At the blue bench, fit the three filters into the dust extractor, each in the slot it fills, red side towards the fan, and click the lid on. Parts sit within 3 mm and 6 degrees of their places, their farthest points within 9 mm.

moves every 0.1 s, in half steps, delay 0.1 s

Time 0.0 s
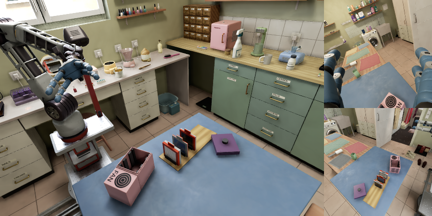C534 R421558383536511407411533469126t518426647i518574647m482574647r482426647e314525471

hold
B500505500
B500517500
B500533500
B500547500
B500556500
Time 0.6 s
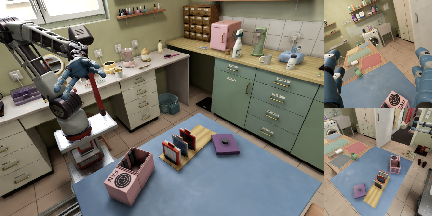C534 R428558388536511407411533469126t518426647i518574647m482574647r482426647e318525475

B500559500
B500556500
B500546500
B500531500
B500514501
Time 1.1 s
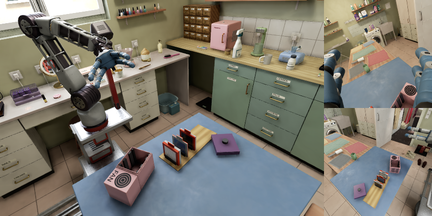C534 R451558405536511407411533470126t518426647i518574647m482574647r482426647e343525493

hold
hold
hold
hold
hold
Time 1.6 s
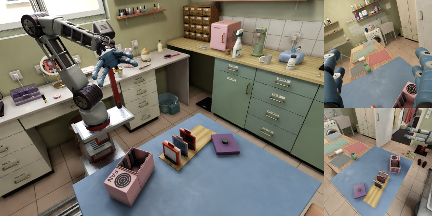C534 R451558405536511407411533469126t518426647i518574647m482574647r482426647e344525493

R503500500t500501500i500499500m500499500r500501500
R504502498501500498500t500505500i500495500m500495500r500505500
R508510497508502491500t500508500i500492500m500492500r500508500
R512518495517504480500t500510500i500490500m500490500r500510500
R518532492530508462500t500510500i500490500m500490500r500510500
R518542489541514443500t500508500i500490500m500490500r500510500
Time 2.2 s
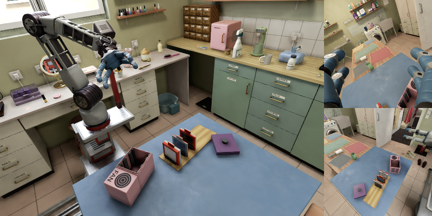C534 R454562404535516408416549476108t518438647i518562647m482562647r482438647e347523492

R519552487553524427500t500506500i500490500m500490500r500510500
R518558489558530418500t500505500i500489500m500489500r500511500
R516560490559536413500t500506500i500489500m500489500r500511500
R515560492558542410500t500507500i500489500m500489500r500511500
R518558494558548410500t500508500i500489500m500489500r500511500
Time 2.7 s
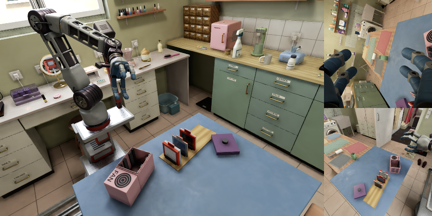C534 R458577401530537412472591529082t518448647i518546647m482546647r482454647e358520489

R518558497557550412500t500508500i500489500m500489500r500511500
R518556497555554415500t500508500i500489500m500489500r500511500
R517556499553558417500t500508500i500488500m500488500r500512500
R521554500553564417500t500508500i500488500m500488500r500512500
R520552501552568418500t500509500i500488500m500488500r500512500
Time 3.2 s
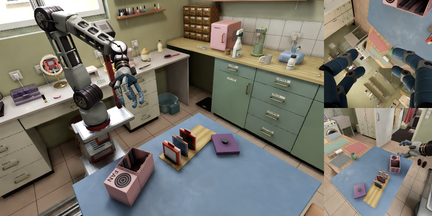C534 R462591401526556421550563560056t518459647i518531647m482531647r482469647e366519486

R521552503551570420500t500510499i500489499m500489499r500511499
R521550503549574421500t500511500i500494500m500494500r500506500
R523548504548578423500t500511500i500495500m500495500r500505500
R524548502548580425500t500511500
R523546504547582427500t500503499i500493498m500493498r500507498
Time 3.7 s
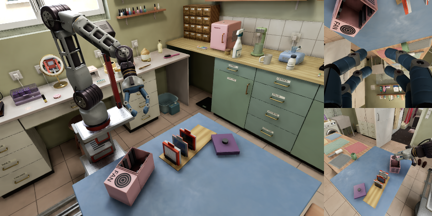C534 R468604402523571434597486519028t518475647i518519647m482519647r482481647e377518482

R526544504547586430500t500509497i500484494m500484494r500516494
R526542504545588433500t500502500i500501500m500501500r500499500
R528540501546590434500t500504499i500498499m500498499r500502499
R528540501546592437500t500499502i500509503m500509503r500491503
R528538501545592438500t500500501
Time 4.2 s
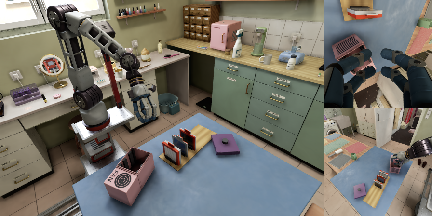C534 R475615403524582448555444438014t518483645i518513645m482513645r482487645e387518476

R530538499543592444500
R530536496542588449500
R532534493539582455500
R529530494535574459500
R532530491529564467500
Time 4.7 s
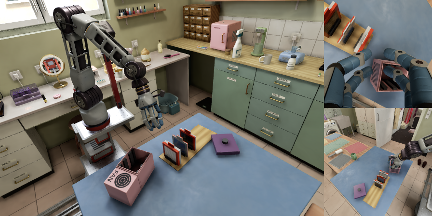C534 R483624402527587460469468410020t518482647i518518647m482518647r482482647e397520470

R532530491525554471500
R533530489520542477500
R532528488516530482500
R533528486509520487500
R532528488506514490500
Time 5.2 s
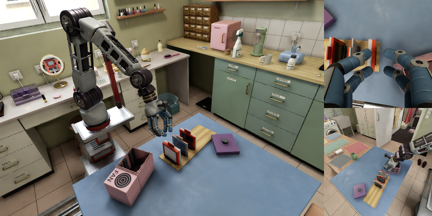C534 R492633399532588465431496428020t518482647i518518647m482518647r482482647e408523463

R530528486504506493500
R526524488
R521520491
R515514495
R508508497501500498500
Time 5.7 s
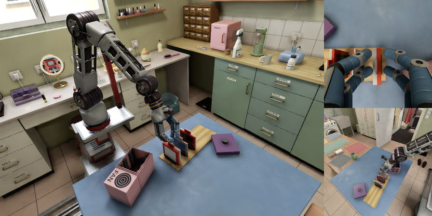C534 R498638397534588465429500430020t518482647i518518647m482518647r482482647e414526458

R504502498
R501500498
hold
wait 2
R499506502
R499512502498500499500
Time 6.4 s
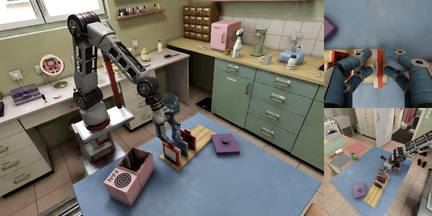C534 R499639396534588466429501430020t518482647i518518647m482518647r482482647e415527458

R500524503
R500532503
R500536503
R499532502t500502500i500498500m500498500r500502500
R500520500t500505500i500495500m500495500r500505500
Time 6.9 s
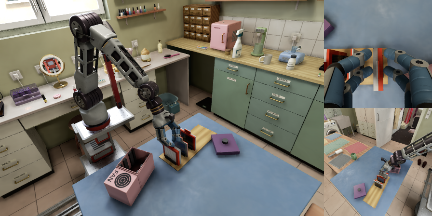C534 R499646397535587465429501430020t518482647i518518647m482518647r482482647e418528456

R501510498t500505500i500495500m500495500r500505500
Rt500505500i500495500m500495500r500505500
R500502500t500505500i500495500m500495500r500505500
Rt500505500i500495500m500495500r500505500
Rt500505500i500495500m500495500r500505500
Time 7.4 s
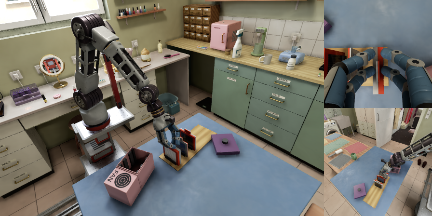C534 R499648397535587465429501430007t518489647i518512647m482512647r482488647e419529455

Rt500505500i500495500m500494500r500503500
R500500500t500501500i500498499m500497499r500503499
Rt500503498i500494497m500493496r500508496
R500496500t500506496i500489494m500488494r500513494
R500484500t500508496i500488494m500486493r500515493
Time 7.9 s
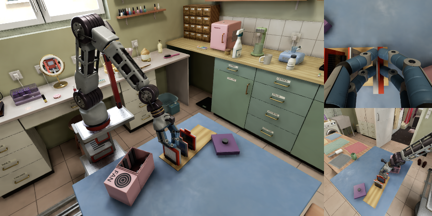C534 R499648397535587465429501430000t518494646i518507646m482509647r482490647e419529455

R500460500t500501499i500497499m500495498r500506498
R500436500
R496410499i500498499
R487396497500496500500
R469396490502492501500
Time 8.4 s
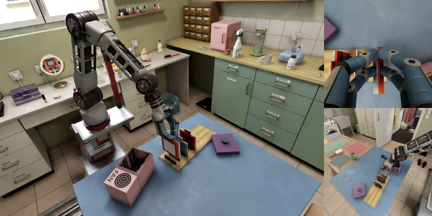C534 R498633397535587465429501430000t518493646i518507646m482509647r482491647e413526459

R453410484503490503500
R433438477503486505500i500497499
R418466472503482505500
R407486467503478505500
R403496469503478505500
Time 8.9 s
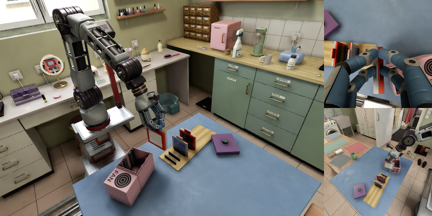C534 R480616391536589472439500420000t518493646i518507646m482509647r482491647e395520466

R407500470503480505500
R416500472503480505500
R427500477502482504500
R439504482502486504500
R456508486502490504500
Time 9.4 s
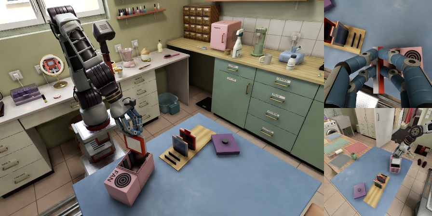C534 R461616385537591480452500412000t518493646i518507646m482509647r482491647e389519467

R469512490500494503500
R482516493499496502500
R490514497
R497510497
hold
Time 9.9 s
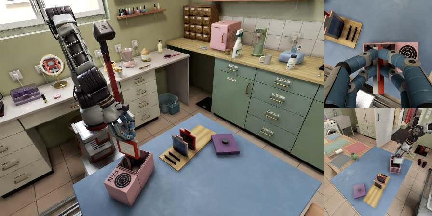C534 R455619383537591481456499410000t518493646i518507646m482509647r482491647e388519466

hold
hold
hold
hold
hold
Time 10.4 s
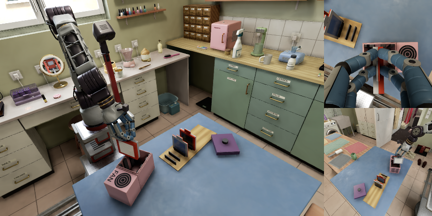C534 R455619383536591481456499410000t518493646i518507646m482509647r482491647e388519466

hold
hold
R503504500502500501500
R508508497
R516516493
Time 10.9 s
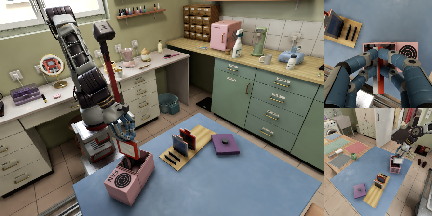C534 R455620383536592482456500410000t518493646i518507646m482509647r482491647e389519466

R522520493500500503500
R522516493
R519508493
R514502493
R510500495
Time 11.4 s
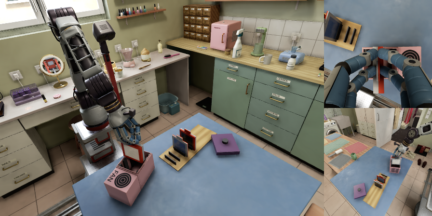C534 R460623381535592482456499410000t518493646i518507646m482509647r482491647e393521461

R504506498498500499500
R500512500500500497500
R496520502498500496500
R492528503498500493500
R489538504495500490500
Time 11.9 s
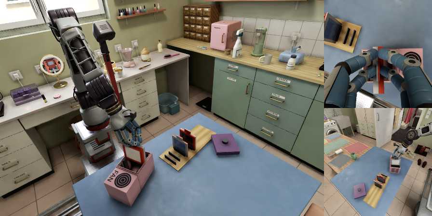C534 R460627381537591481456499410000t518493646i518507646m482509647r482491647e393521460

R488548505494500489500
R489558504495500490500
R492564503497500495500
R496564502
R499554502
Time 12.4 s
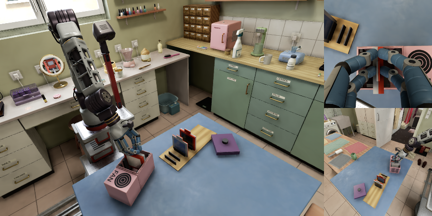C534 R458642382543588478456499410000t518493646i518507646m482509647r482491647e396522454

R500540500
R499524502
R499512502t500499500i500500499m500497498r500503498
Rt500494500i500505500m500503499r500498499
Rt500491501i500509501m500506500r500494500
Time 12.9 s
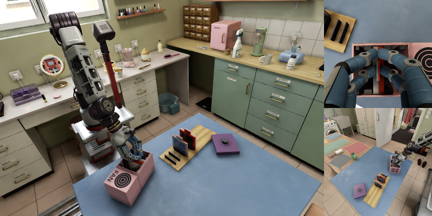C534 R458648382543588478456499410000t518491646i518508645m482510646r482490646e398524450

Rm500506500r500493500
Rm500506501r500493501
Rm500503500
Rm500501500r500499500
hold
Rm500499500r500501500
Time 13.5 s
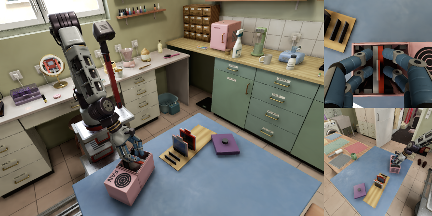C534 R458648382543588478456499410015t518484647i518515647m482516647r482483647e398524450

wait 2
R500492500
R500484500t500499500i500502500m500501500r500499500
R500468500t500498500m500502500r500498500
R504460501i500502500
R518460510501502498500
R537470521501506498500
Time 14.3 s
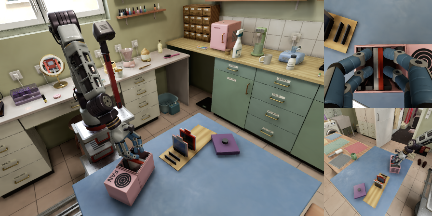C534 R458642382543588478456499410019t518482647i518517647m482517647r482482647e396523454

R562484538498510499500
R585494552498514499500
R595502558500514497500
R594502557500514497500
R588502554500516497500
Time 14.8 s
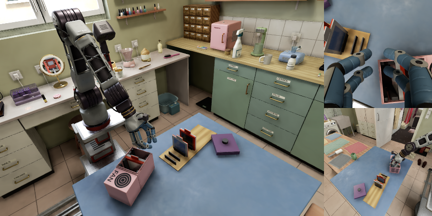C534 R475638392542587474448499414020t518482647i518518647m482518647r482482647e400522459

R586502553500516497500
R586502550500514497500
R589502553498514499500
R594502557498516499500
R595502558498516496500
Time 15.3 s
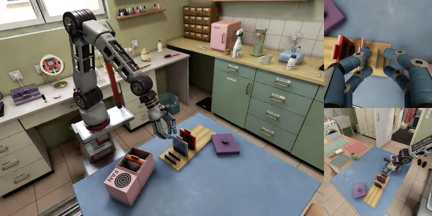C534 R497638405540586468438500421020t518482647i518518647m482518647r482482647e411524462

R594502557498516496500
R579502547500514497500
R556502533500510497500
R528500516
R512500508
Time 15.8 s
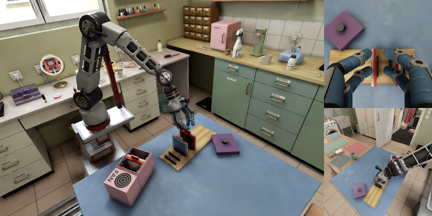C534 R519639418537585463429501430020t518482647i518518647m482518647r482482647e425529466

R502500501500500500500
hold
hold
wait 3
R498500499
hold
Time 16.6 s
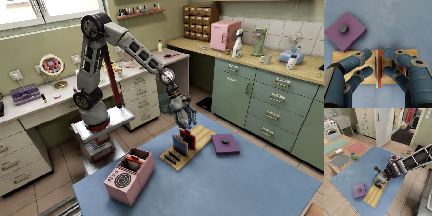C534 R520639418537585463429501430020t518482647i518518647m482518647r482482647e425529466

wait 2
R500504500
R500512500
R501524498
R501532498
R501534498
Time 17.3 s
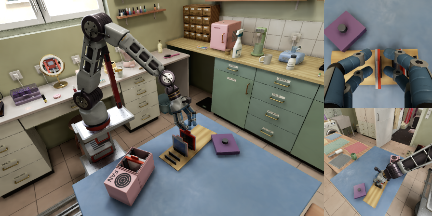C534 R520642418538585463429501430020t518482647i518518647m482518647r482482647e428531465

R500528500t500503500i500498500m500498500r500502500
R500518500t500506500i500495500m500495500r500506500
R500510500i500495500
R500504500t500506500i500495500m500495500r500506500
Rt500506500i500495500m500495500r500506500
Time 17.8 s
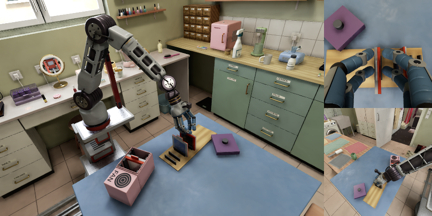C534 R520647418537585463429501430011t518487647i518514647m482514647r482486647e430532464

R500500500t500506500i500495500m500495500r500506500
Rt500506500i500494500m500495500r500506500
Ri500494500m500499500r500501500
Rt500502498i500496498m500495498r500505497
Rt500503498i500495497m500494497r500507497
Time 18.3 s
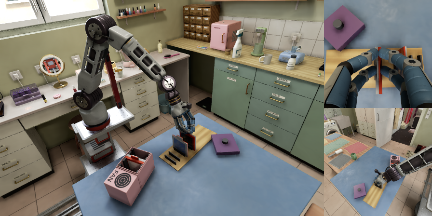C534 R520647418537585463429501430000t518495648i518508648m482511647r482490648e430532464

R500496500r500507497
R500484500
R500460500
R498436499i500496498
R495410496
R487396491
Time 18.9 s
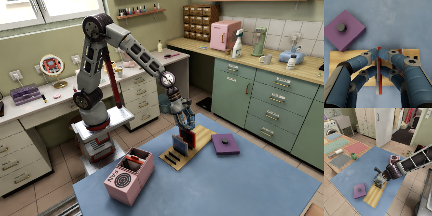C534 R520638418538585462429501430000t518495647i518507646m482510647r482491647e423528466

R467396480502496501500
R446410467502492501500
R427438453503488503500
R409464443502486504500
R396486434502486504500
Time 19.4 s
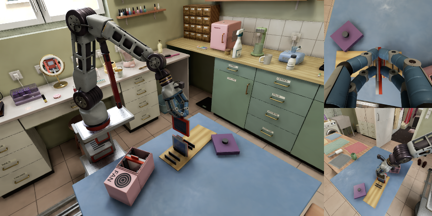C534 R510617412539585465432501427000t518495647i518508646m482510647r482491647e408523468

R390494432502486504500i500497498
R390500429503484505500t500502498
R388500430502484504500
R390500432502484504500t500502499m500494498
R391500433502484504500
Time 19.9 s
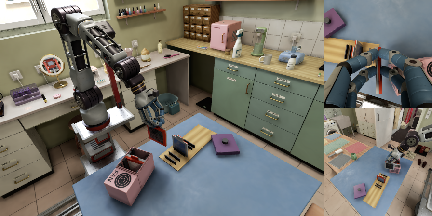C534 R482616395540587472442500418000t518495646i518508646m482510647r482491647e394520468

R399502437500484506500
R409500443500486506500
R424502453500488506500
R439504461500492503500
R455510472500494503500
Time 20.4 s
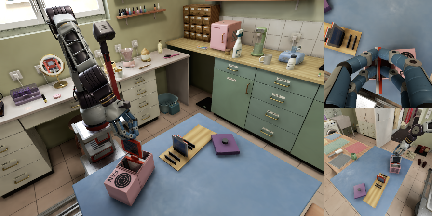C534 R457616380540589478453499412000t518495646i518508646m482510647r482491647e388519466

R469514481
R482516490499498502500i500496499
R493512496
R498508499
Rt500503499
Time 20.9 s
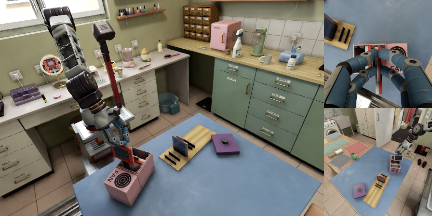C534 R450619375540589479456499410000t518495646i518508646m482510647r482491647e388520463

hold
Rt500502499
hold
hold
hold
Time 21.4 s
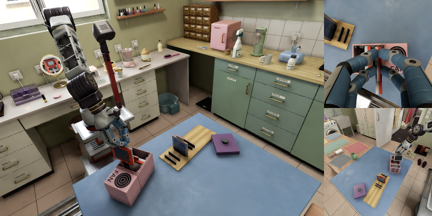C534 R450619375540589479456499410000t518495646i518508646m482510647r482491647e388520463

R504504498
R510510495502500501500
R518516492
R525520490502500501500
R525516490
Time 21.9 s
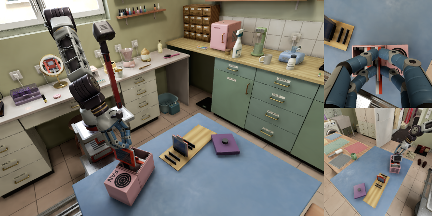C534 R453622374539590480456499410000t518495646i518508646m482510647r482491647e391521459

R522510490
R515502492t500503499
R510502495
R503506500
R499512502498500499500t500502499
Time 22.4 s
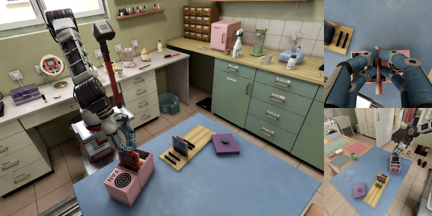C534 R456624372539590480456499410000t518495646i518508646m482510647r482491647e393521456

R495520503498500496500
R492526503497500495500
R490538505495500490500
R490546505495500488500
R489560504495500490500
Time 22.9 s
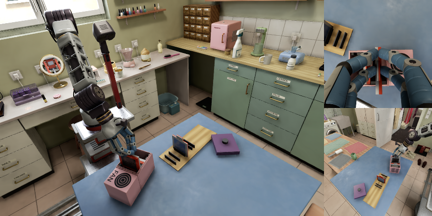C534 R455632373545587477456499410000t518495646i518508646m482510647r482491647e393522455

R492566503497500495500
R496564502
R499554502
R500538500
R500524500498500499500
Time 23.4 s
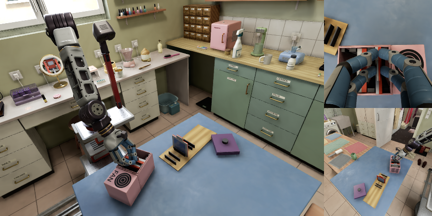C534 R454646373546585476456499410000t518495646i518508646m482510647r482491647e396525447

R500512500t500499499i500499499m500497498r500503498
Rt500493500i500505500m500502499r500497499
Rt500490501i500508501m500506500r500493500
Ri500508501m500506500r500493500
hold
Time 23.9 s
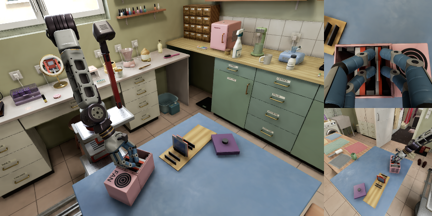C534 R454648373547585475456499410012t518486647i518514647m482514646r482487646e397525446

Rt500498500m500502500
Rr500495501
hold
Rr500495501
Rr500494501
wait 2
R502494501r500494502
R502486501t500499500i500501500m500501500r500492502
R502470501t500498500i500502500m500502501r500492502
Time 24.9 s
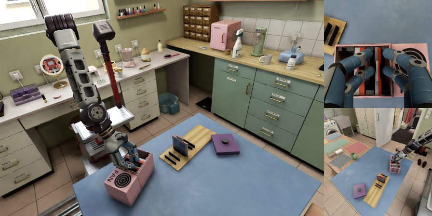C534 R454647373547585476456499410016t518484647i518516647m482516646r482484646e396525446

R503458503m500502500r500499500
R515458510500502500500m500501500r500502499
R534468522500506500500r500504499
R564484539502512501500
R585494552502516501500
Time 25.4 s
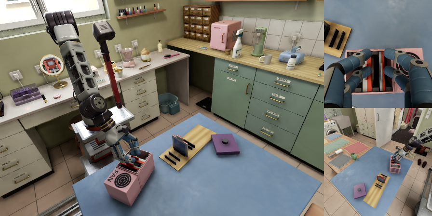C534 R458638376546585474453499412020t518482647i518518647m482518647r482481647e395522454

R592502558501516498500
R586502556501514498500
R582502552501514498500
R576502547500514500500
R572500546500514500500
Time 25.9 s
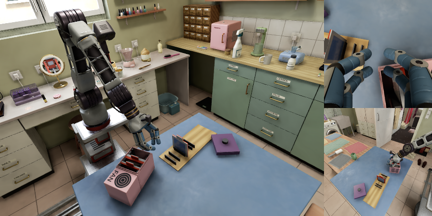C534 R479638389543585470443499418020t518482647i518518647m482518647r482482647e402523458

R570500544501514498500
R573502544501514498500
R576502547500514500500
R573502547498514499500
R567502545500512497500
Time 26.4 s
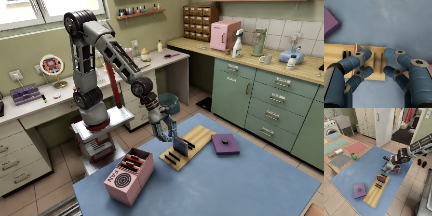C534 R497638400539585465434500425020t518482647i518518647m482518647r482482647e412525461

R555502534501510498500
R533500520
R513500509500504500500
hold
hold
